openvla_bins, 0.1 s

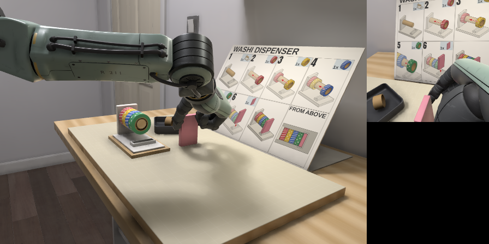R 18 0 694, -39 56 73, 83 -13 54, 30, tips 20 21 149, 20 88 150, 8 52 89, -13 49 80. Camera 263, 3 -96 -27

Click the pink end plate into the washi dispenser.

128 126 128 128 128 128 29 129 135 126 129 121 126 128 128 126 128 128 126
